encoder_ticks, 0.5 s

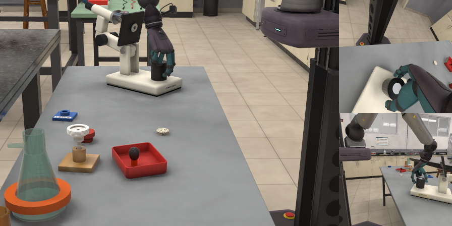R joints 60 65 38 88 -32 57 -132, 438 -244 83, 16 -27 -95, -47 83 -31, 68, tips 15 5 125, 23 88 126, 6 88 126, -10 41 66, -22 39 60. Torso joints 775. Camera 786 1499 529, -20 -92 -33, -98 21 1
2731,2785,2486,3052,1687,2696,545,68,15,5,125,23,88,126,6,88,126,-10,41,66,-22,39,60,775

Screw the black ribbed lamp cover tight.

2730,2785,2485,3052,1688,2696,545,60,15,9,125,23,84,126,6,83,126,-10,41,66,-21,39,60,775
